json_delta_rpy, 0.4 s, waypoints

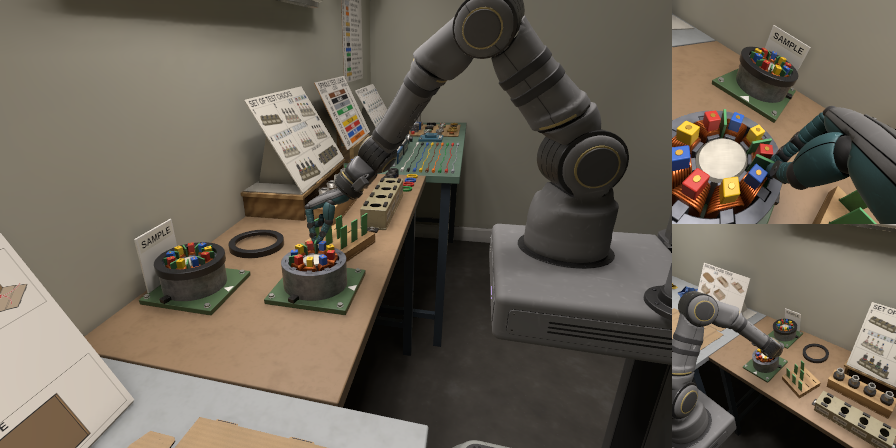R 524 0 911, 5 32 -95, 100 0 6, 0, tips 13 35 104, 14 45 106, 6 37 52. Base. Camera 222 745 1274, 30 -87 -38, -95 -31 -5

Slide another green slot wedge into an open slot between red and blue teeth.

{"arm": {"position": {"x": 0.1, "y": 0.3, "z": -3.5}, "thumb": {"thumb_x": 1.8, "thumb_y": 8.5, "thumb_z": -2.9}, "index": {"index_x": 1.3, "index_y": -10.0, "index_z": -3.2}, "middle": {"middle_x": 0.0, "middle_y": 0.0, "middle_z": 0.3}}, "base": {"forward": 0.1, "left": 0.0, "turn_left": 0.0}}
